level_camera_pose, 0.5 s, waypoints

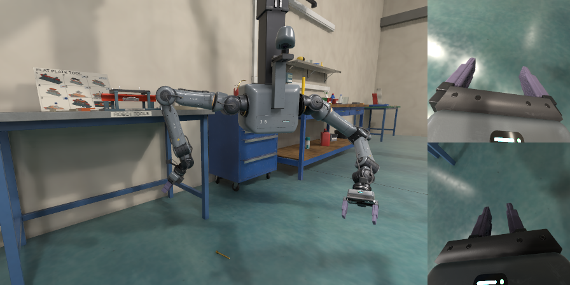R -276 452 1149, -59 80 6, 21 8 97, 34. L 597 456 822, -47 62 -63, -74 12 67, 94. Base. Camera 869, 0 16 99, 100 1 0
R431613537441580506521508597034 L649614455453562437426512567094 B500500500

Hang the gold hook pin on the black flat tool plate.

R462653539480598498539510591034
